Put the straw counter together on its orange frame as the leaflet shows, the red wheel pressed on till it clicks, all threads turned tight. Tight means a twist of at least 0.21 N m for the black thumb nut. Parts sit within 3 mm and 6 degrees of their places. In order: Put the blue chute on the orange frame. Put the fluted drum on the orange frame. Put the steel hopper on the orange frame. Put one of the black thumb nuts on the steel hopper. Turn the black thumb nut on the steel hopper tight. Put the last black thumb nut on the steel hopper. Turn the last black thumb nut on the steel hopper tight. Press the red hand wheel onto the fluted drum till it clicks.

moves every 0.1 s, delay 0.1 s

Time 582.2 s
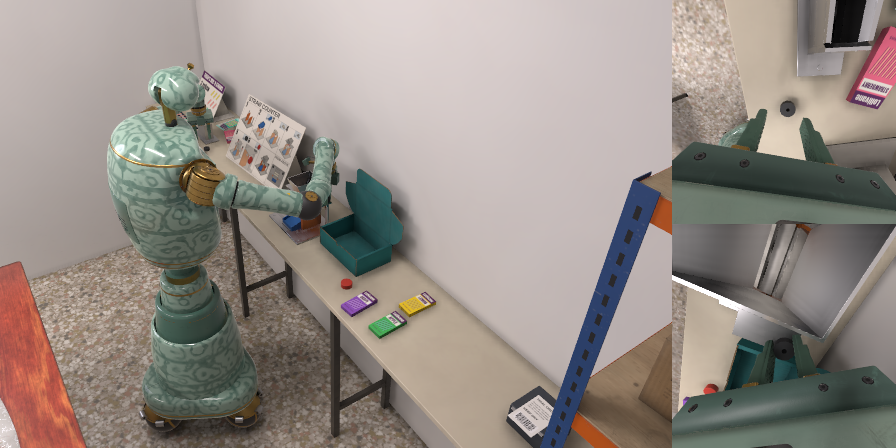C536 R492803704500600500532500595025e479760633 L349821855500600500595500530047e315767791

R500500500500504499500
R500500500500522500500
R500500500500542500500e502495499
R500500500500552500500
R500499500500554500500
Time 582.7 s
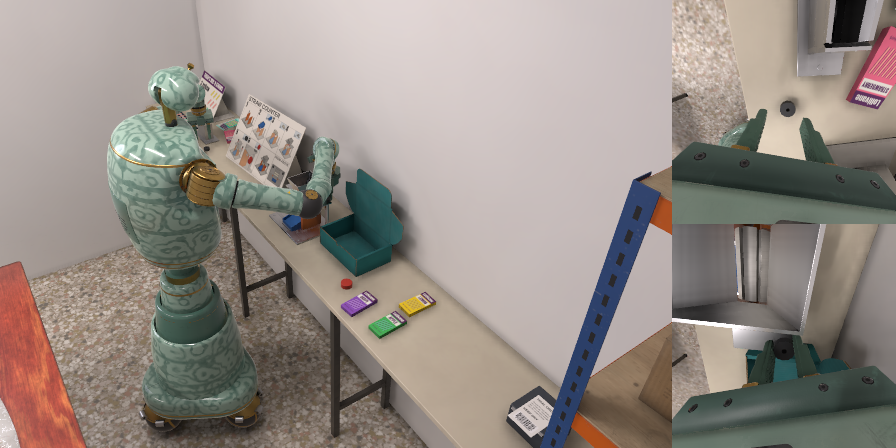C536 R492803704500600500567500574025e480759633 L349821855500600500595500530047e315767791

R500499500500554500500
R499499500501555500500
R499499500501555500500
R499499500501554500500
R499499500501554501500
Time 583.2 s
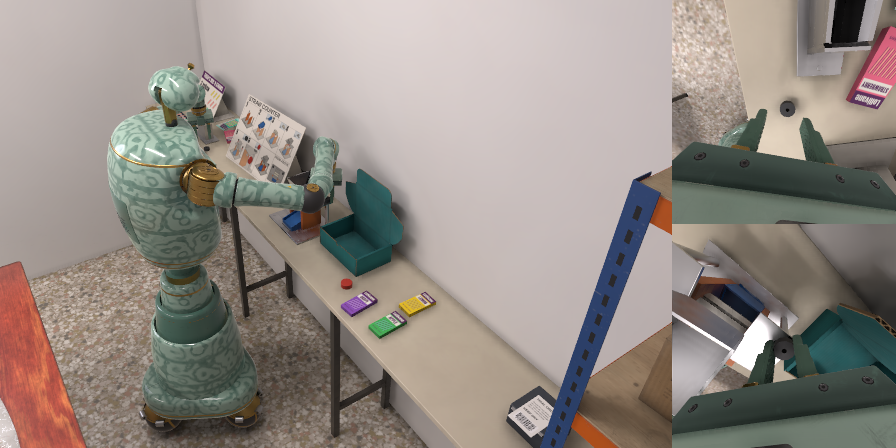C536 R492803704501600500599499486025e481753632 L349821855500600500595500530047e315767791

R498499500501555501500
R498499501501555500500e501493499
R498499501501554500500
R498499501501555501500
R498499501501555501500
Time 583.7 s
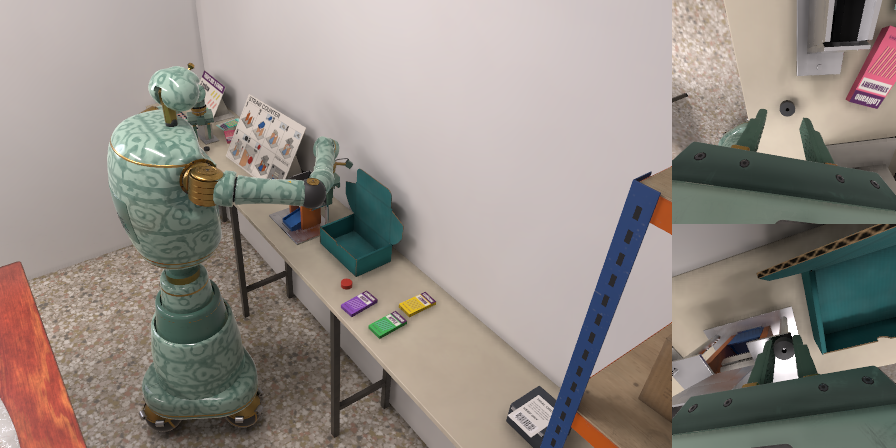C536 R492803704501600499544499410025e482748632 L349821855500600500595500530047e315767791

R498499501501555500500
R498499502501551500500
R498499502501532500500
R498499502501513500500
hold
